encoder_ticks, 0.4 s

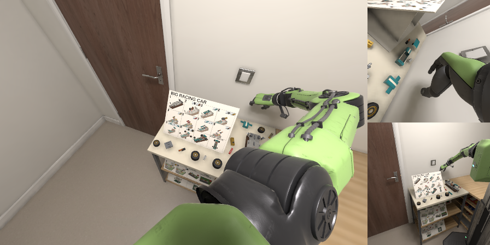R joints -43 81 46 37 44, 297 -758 208, 20 -47 -86, 91 40 0, 31, tips 15 15 124, 15 79 125, 6 44 74, -10 40 66. Torso joints 849. Base. Head -38 52. Camera 109 -47 797, 48 -38 -79, -61 -79 0
1559,2972,2570,2464,2545,31,15,15,124,15,79,125,6,44,74,-10,40,66,849,0,0,2048,1617,2640

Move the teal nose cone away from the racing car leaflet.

1557,2977,2564,2474,2550,31,15,15,124,16,79,125,6,43,74,-10,40,66,801,0,0,2048,1617,2640
